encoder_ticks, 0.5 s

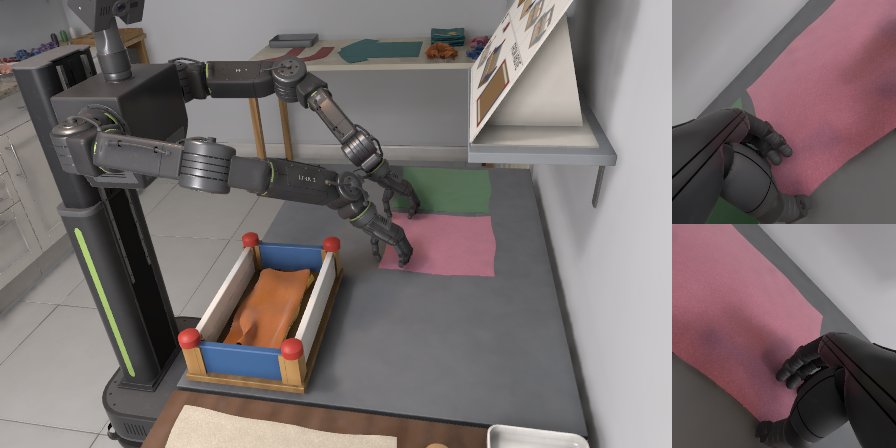R joints 91 16 -122 64 65 -41 70, 684 -97 12, 2 0 -100, 100 0 2, 41, tips 12 12 104, 18 64 106, 3 65 105, -10 64 103, -23 66 91. L joints 91 16 -120 64 65 -42 70, 684 96 13, 2 0 -100, -100 -1 -2, 39, tips 12 -14 104, 18 -65 105, 3 -65 105, -10 -65 102, -23 -66 92. Torso joints 643. Base. Camera 817 -1078 713, -21 83 -52, 98 21 -7
3086,2230,665,2777,2786,1582,2850,41,12,12,104,18,64,106,3,65,105,-10,64,103,-23,66,91,3080,2231,678,2775,2784,1572,2843,39,12,-14,104,18,-65,105,3,-65,105,-10,-65,102,-23,-66,92,643,0,0,2048

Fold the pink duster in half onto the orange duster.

3077,2219,670,2745,2803,1586,2823,25,12,19,104,18,55,106,3,57,105,-10,55,102,-23,56,91,3072,2220,684,2742,2804,1576,2814,24,12,-20,105,18,-55,106,3,-58,105,-10,-54,102,-23,-57,92,643,0,0,2048
